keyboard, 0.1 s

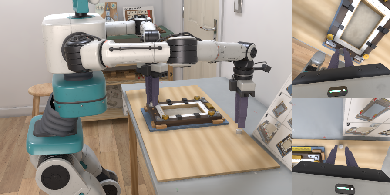R 325 515 1167, 0 100 0, 4 0 -100, 32. L 13 494 1343, 0 100 1, 73 1 -68, 19. Base. Camera 1350, -1 33 94, 100 3 0

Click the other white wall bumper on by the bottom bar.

L> x19
